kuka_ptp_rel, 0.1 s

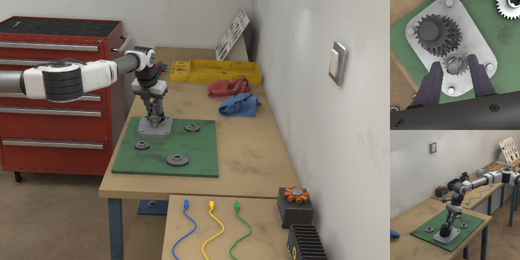R joints 12 96 -93 88 -85 65 1, 746 375 104, 10 35 -93, 96 -27 0, 35. Torso joints 635. Camera 1034 -1051 699, -9 90 -42, 99 12 4

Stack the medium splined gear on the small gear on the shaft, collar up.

PTP_REL {A1 2.89, A2 0.76, A3 0.14, A4 2.90, A5 -0.07, A6 0.07, A7 2.66}
GRIP(43.1)
